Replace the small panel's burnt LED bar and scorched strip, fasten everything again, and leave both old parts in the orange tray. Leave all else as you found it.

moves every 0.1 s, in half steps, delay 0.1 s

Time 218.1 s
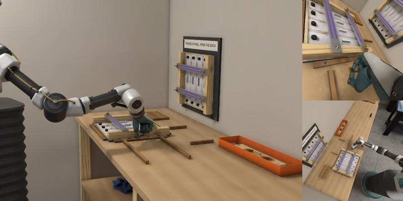C510 R490617680500600499537501593002t518534606i519557608m506543566r490540559l479540553e406576638

R437446554500476500500t500502499i501496498m500500501
R443458547501478502500m500501500r500501499
R455470538501482502500t500503498i501495497m500500498r500501498l500501499
R469488525501488502500t500504498i501494497l500501498
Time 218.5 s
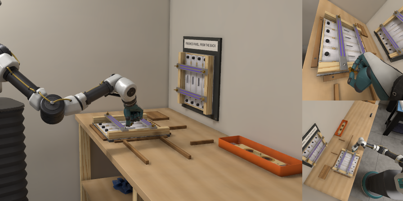C510 R478607689500600499522500597002t518534606i519557608m506544566r490542559l478541553e404577635

R482502513t500502499i501496498m500500498r500501498
R491508505t500501499m500500501r500501500l501500500
Rr500500501l501499501
Ri500497498m500500502r500499502l501499502
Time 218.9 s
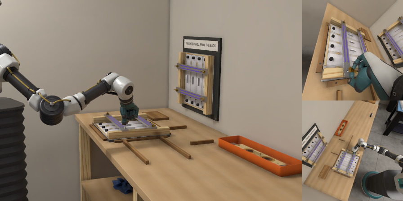C510 R474607693499600500517500599002t518534606i519557608m506544564r490543557l478542552e403578636

hold
hold
hold
hold
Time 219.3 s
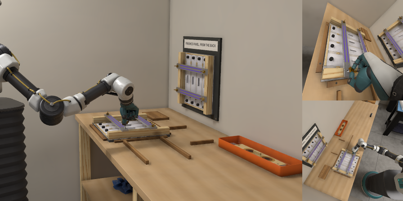C510 R474608693499600500517500598002t518534606i518557608m506544566r490542559l479541553e403578636

hold
R496500501501498497500
R497506503
R497510503
R496512501
R496510501
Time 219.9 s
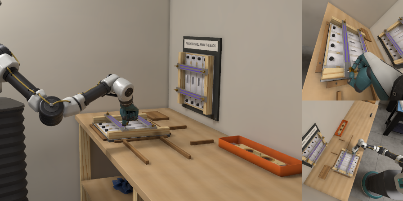C510 R474609693500600500516500599002t518534606i518557608m506544566r490542559l479541553e402579636

R496510500
hold
R497500499
R498496501
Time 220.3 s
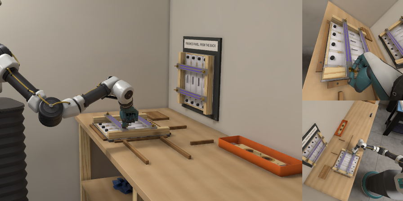C510 R474612693500600500516500599002t518534606i518557608m506544566r490542559l479541553e402580636

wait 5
R498494501
hold
hold
hold
Ri500498499
Rt500500499i500500501
Rt500498500i500502500
Rt500495501i500504500
Ri499504499
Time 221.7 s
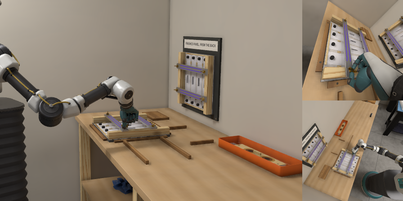C510 R474612693500600500516500599004t518532606i518559608m506544566r490542559l479541553e402580637

R496496500t500498500i499504500m500500501r500500501l500500501
Rm500499504r500499503
Ri500502500m500499505r500498503l500499502
R498494501m500500505r500498503
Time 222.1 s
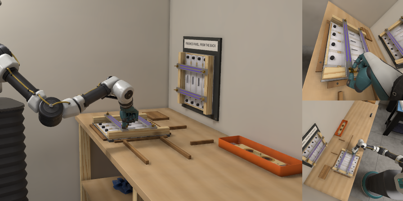C510 R474611693500600500516500599009t518529607i518563608m506544569r490541561l479540554e402580636

R498488501t499501500m500500504r500499503l500500502
R498478501502498499500l500500502
R497466499509498501500m500500502r500500502
R498460501518500502500l500500502
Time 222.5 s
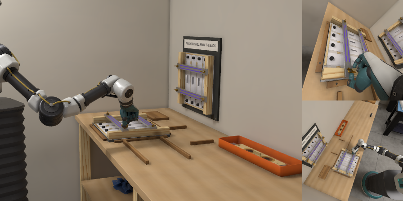C510 R474610693500600501516499599009t517530606i518564608m506543573r490540564l478540557e402579636

R501460502527500503500r500501501
R503468503533500503500r500501501
R506474504536500504500l501500501
R507482506531500503500
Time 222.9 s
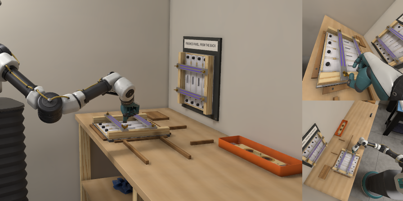C510 R475603694498598520516481597009t517530606i518564608m506544574r490540566l478540558e403574629

R504488505524500502500
R500494504515500501500l500499501
R498496501
hold
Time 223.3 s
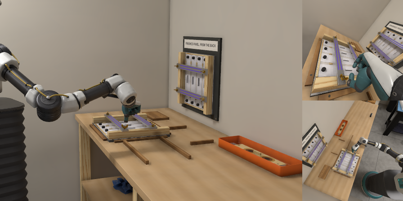C510 R476601696497594534516467593009t517530606i518564608m506544574r490540566l479540559e403571626

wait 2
Rt504501501i499503501m500500501
Rt524513502i498519509m499502517r500499505l500500501
Rt542531495i499549507m497527545r498509534l500500514
Rt543547482i506567492m497579544r494551554l493523540
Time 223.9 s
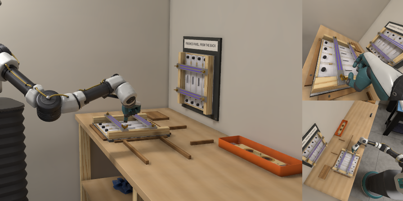C510 R476601696497594534516467593009t525533608i517570611m506543579r490540567l479539560e403571626

Rt522554470i509552485m499599514r493595531l483565536
Rt498547469i508526485m501581481r495588501l481577512
Rt488529480i505509492r498550482l485556489
Rt491511492i501500500m500511490
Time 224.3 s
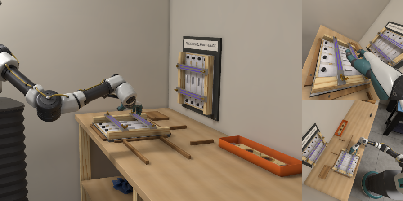C510 R476601696497594534516467593034t569584587i523635605m503630620r484610620l467580605e403571626

Rt496494506i495478517m499480514r500494504l498503497
Rt495478513i491446528m499431521r502457516l502483509
Rt485464513i493420520m501401489r505415497l512441508
Rt473456503i498432506m503421458r507416460l518428482
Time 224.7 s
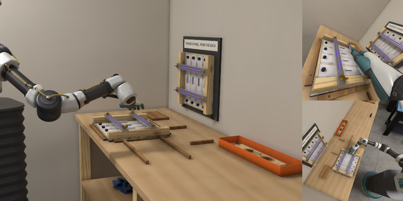C510 R476601696497594534516467593010t556595582i520617619m503624621r483624614l458612594e403571626

Rt473463495m501462452r506450451l515445459
Rt480476496i501488497m501491475
Rt490490497i500496499m501498491l503497483
Rt496496498i500497499r500500494l501500495
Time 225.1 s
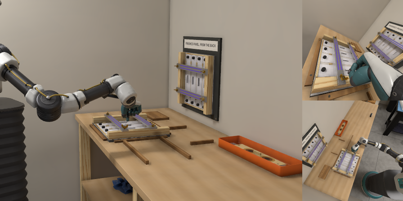C510 R476601696497594534516467593000t527549583i517550625m506544577r490540573l477539565e403571626

R494502502t498498497m500500499
R489512506499502503500t498498499
R486524508t499499499
R489530504r500500499
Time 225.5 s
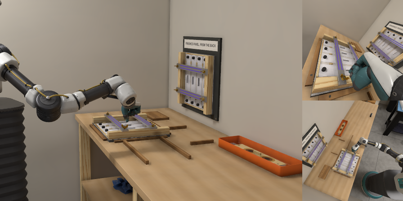C510 R476602696496594534517467593000t522545581i517547624m506544574r490540567l478539560e403572626

R497528497
R507514489
R510502481
R512498474
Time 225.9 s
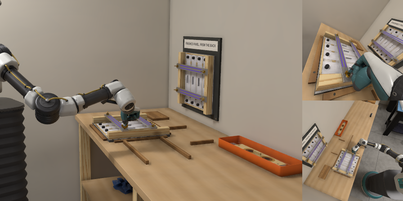C510 R475608696496594534517467593000t521544580i517547624m506544574r490540566l478539560e402574627

R505496473i500501500
R496496472i500499500
R486496473
R475496479i500495499
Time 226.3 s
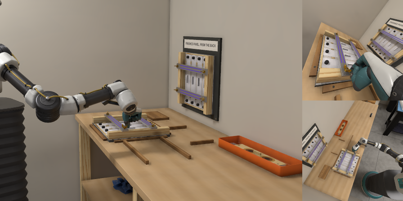C510 R477608691496594534517467593000t521544580i517552626m506544574r490540566l478539560e402572625

R469496492i501493498
R463496505i501495498
R466496517i501495498
R471496526i501496499
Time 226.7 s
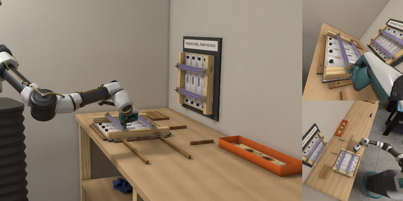C510 R473608689496594534518467593000t521544580i517548625m506544574r490540566l478539560e399569618

R482496532
R496498534i500499500
R509496529i499502501
R519498521
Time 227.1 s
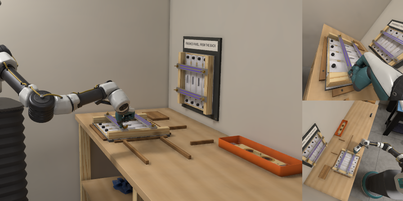C510 R469608693496594534517467593000t521544580i518542622m506544574r490540566l478539560e399571618

R526498512
R530498499i499505502
R529496487i499506502
R525496476i499505502
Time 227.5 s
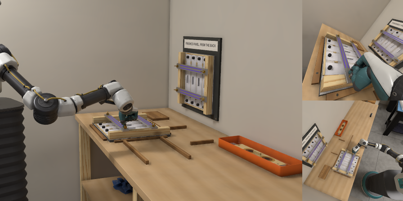C510 R473608696496594534517467593000t521544580i518545624m506544574r490540566l478539560e401574626

R514496469i499503501
R502498465
R489496470i500499500
R478496476
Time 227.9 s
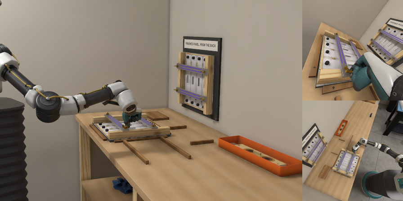C510 R477608691496594534517467593000t521544580i516554626m506544574r490540566l478539560e402572625

R470496490i500497499
R464496501i500496499
R464496513i501495498
R466496523i501495498
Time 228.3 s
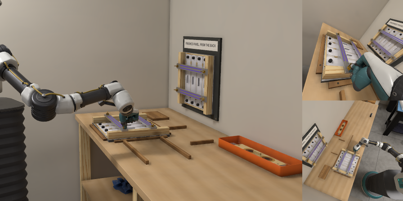C510 R473608688497594534518467593000t521544580i517551626m506544574r490540566l478539560e400569618

R475496531
R490496531i500499500
R505498530
R518498525i500501501
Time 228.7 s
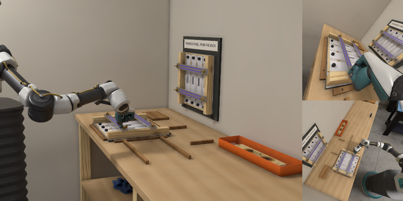C510 R469608693496594534517467593000t521544580i518543622m506544574r490540566l478539560e398570618

R525498514i499503501
R529498504i499504502
R531498491i499503501
R528496479i499504501
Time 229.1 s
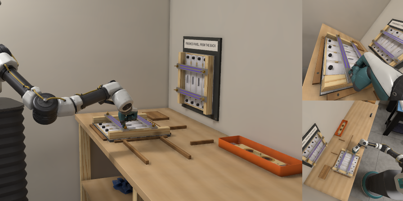C510 R472608696496594534517467593000t521544580i518543623m506544574r490540566l478539560e401574625

R518496470i499503501
R506496466
R494496468
R481496473
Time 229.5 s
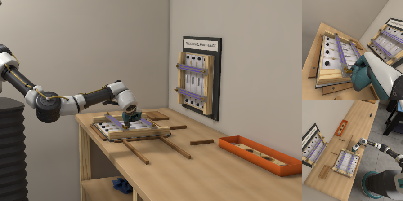C510 R477608692496594534517467593000t521544580i516554626m506544574r490540566l478539560e402572626

R473496485i501494498
R464496496i501493498
R465496509
R465496520i501494498
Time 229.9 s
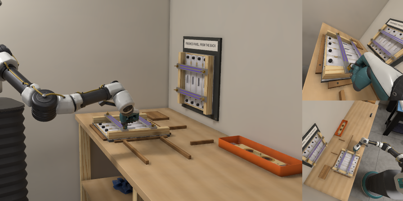C510 R474608688497594534518467593000t521544580i517551625m506544574r490540566l478539560e400569619

R475496529
R488496530i500501500
R502496529i500502501
R514498525
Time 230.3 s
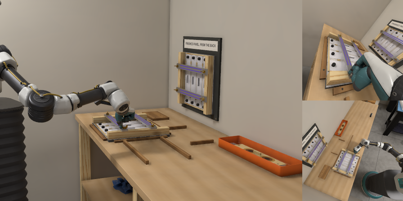C510 R469608693496594534517467593000t521544580i518542622m506544574r490540566l478539560e398570618

R522498518i499504502
R529498508i499506502
R532496494i498506502
R528496483
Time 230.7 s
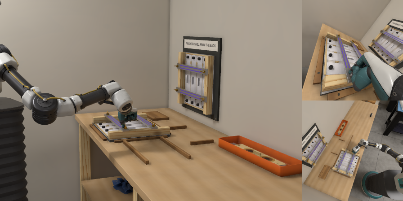C510 R472608696496594534517467593000t521544580i518545623m506544574r490540566l478539560e400574625

R521498471i499505501
R511496466
R498496467
R485496471i499501500
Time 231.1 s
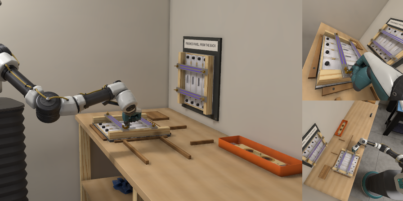C510 R477608693496594534517467593000t521544580i517551625m506544574r490540566l478539560e402573626

R474496482
R467496493i499500500
R465496504
R467496515i500499500
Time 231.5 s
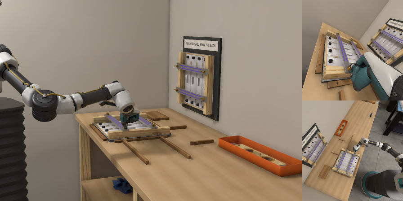C510 R474608689496594534517467593000t521544580i517550625m506544574r490540566l478539560e400569619

R473496525i500498499
R482498532
R497498531i500501500
R509496529i499501501
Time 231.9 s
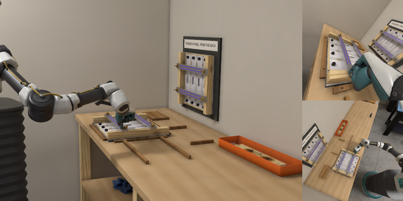C510 R469608692496594534517467593000t521544580i518544623m506544574r490540566l478539560e398570617

R519498521i499503501
R528498511i499504502
R531498497i499506503
R531496486i499506503
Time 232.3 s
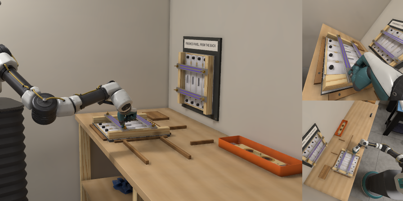C510 R472608696496594534517467593000t521544580i518542622m506544574r490540566l478539560e400574624

R525498476i499505501
R516496468
R503496469i499502500
R493496475
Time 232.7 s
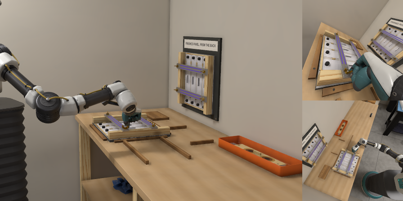C510 R477609693496594534517467593000t521544580i516553626m506544574r490540566l478539560e402573627

R487496482i500497499
R485496489i501494499
R486496492i501492498
Ri502488497
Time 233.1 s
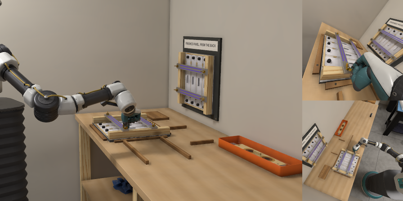C510 R476609690496594534517467593000t521544580i516558627m506544574r490540566l478539560e401571622

Ri502489497
Ri502488496
Ri502488496
Ri502487496
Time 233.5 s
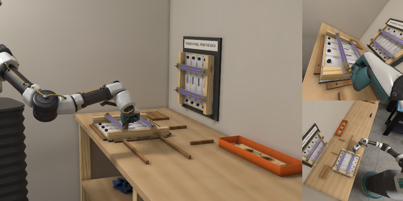C510 R475608689496594534517467593000t521544580i516555627m506544574r490540566l478539560e401570621

Ri502486495
R496496495i502485495
R499494498
R503488501i503486494
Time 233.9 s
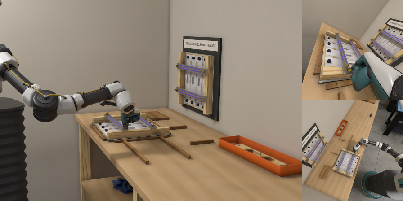C510 R475608690496594534517467593000t521544580i516553626m506544574r490540566l478539560e401570621

R502478506i503484493
R499468513
R495466526
R494470534
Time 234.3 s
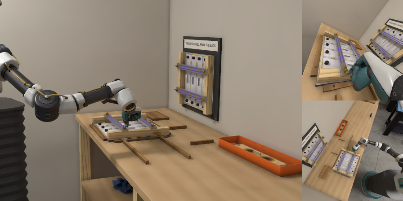C510 R476606691496594534517467593000t521544580i519541622m506544574r490540566l478539560e402571623

R498482529i499505503
R499492513i498509504
Ri498508504
hold
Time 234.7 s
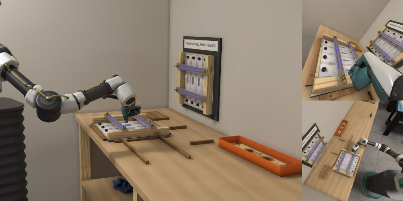C510 R476602696496594534517467593000t521544580i518544623m506544574r490540566l478539560e403572626

hold
Ri500502501
hold
R499502496
R502510489501500497500
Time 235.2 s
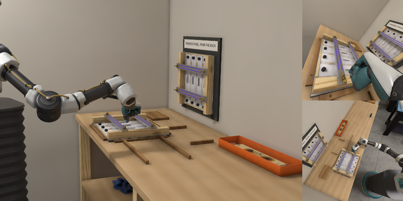C510 R476602696496594534517467593000t521544580i517548625m506544574r490540566l478539560e403572626

R503520486
R503528490
R499524492
R497512486
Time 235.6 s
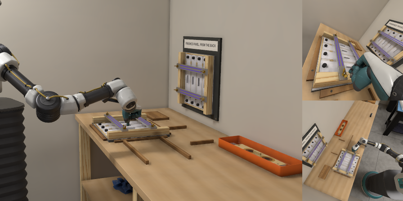C510 R477605694497594534517467593000t521544580i518547624m506544574r490540566l478539560e402573626

R495502481
R494498483
R493496488
R490496491
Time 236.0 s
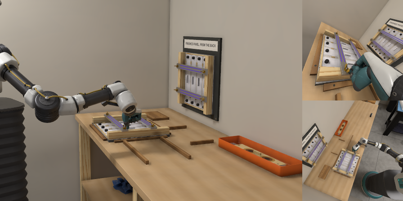C510 R477608690497594534517467593000t521544580i518547624m506544574r490540566l478539560e402572624

R488496492
R487496494
R488496496
R489496498i500497499
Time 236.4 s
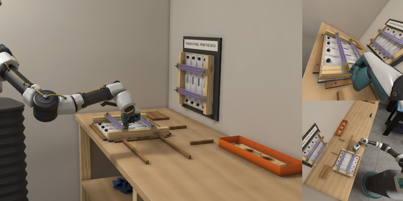C510 R476608689497594534517467593000t521544580i517550625m506544574r490540566l478539560e401570621

Ri500496499
hold
Ri501495498
Ri501494498
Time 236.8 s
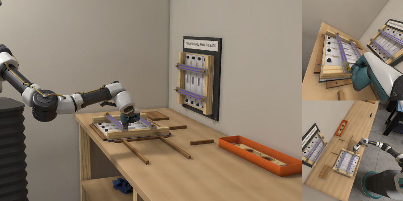C510 R475608689497594534517467593000t521544580i517551626m506544574r490540566l478539560e401570620

Ri501495498
Ri500496499
R489496498
R485496499i501495498
R485496499i501491497
Ri501492497
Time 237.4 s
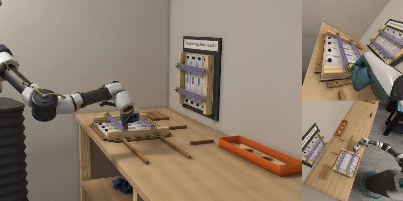C510 R475608688497594534517467593000t521544580i516553626m506544574r490540566l478539560e400569619

Ri502488496
hold
Ri502489496
hold
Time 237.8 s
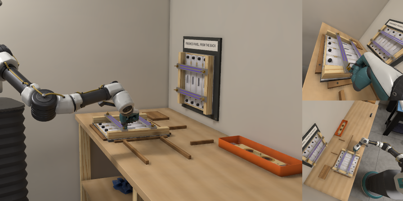C510 R474608689497594534517467593000t521544580i517550625m506544574r490540566l478539560e400569619

Ri502490496
R493496498i501492497
R497492497i501492497
R502482506i501494498
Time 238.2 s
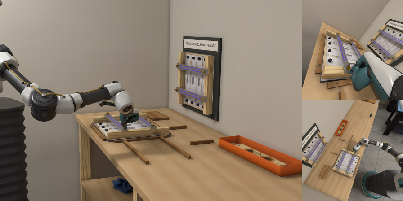C510 R474608688497594534517467593000t521543580i518543623m506544574r490540566l478539560e400569619

R505472513
R504468526i500501500
R504470539i499505502
R503478537i499507503
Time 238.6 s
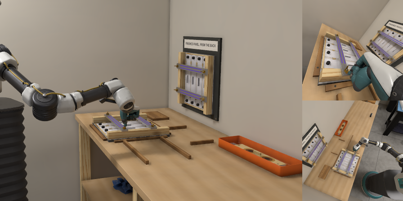C510 R475604690497594534517467593000t521543580i519540621m506544574r490540566l478539560e401569621

R502488523i499506502
hold
hold
Ri500502501
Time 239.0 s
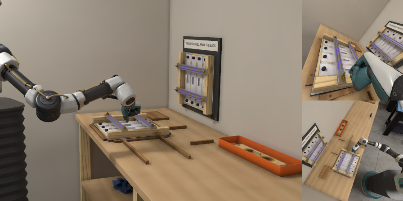C510 R476602696497594534517467593000t521544580i518546624m506544574r490540566l478539560e403572625

R496496500i500502501
hold
R496494501
R498480501
